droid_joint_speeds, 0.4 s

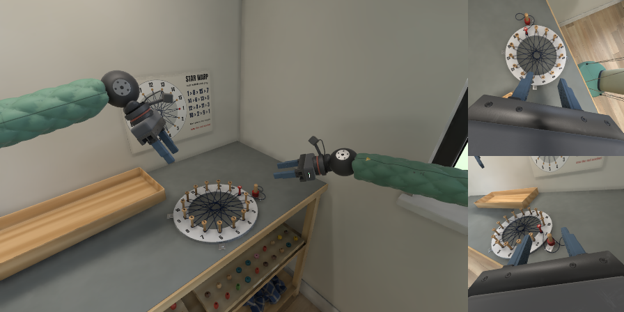R joints 80 65 -89 107 -41 25 -61, 810 -236 133, 40 85 -34, 90 -43 0, 60. L joints 94 48 -81 108 112 -76 147, 738 111 254, -3 -49 -87, -100 5 0, 51. Torso joints 563. Base. Head -6 28. Camera 153 -10 550, 88 -9 -47, -10 -100 0

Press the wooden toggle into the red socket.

[0.03, 0.04, 0.01, 0.02, -0.01, 0.04, 0.04, 0.46, 0.00, 0.00, 0.00, 0.00, 0.00, 0.00, 0.00, 0.54, 0.000, 0.000, 0.000, 0.000, 0.00, 0.00]
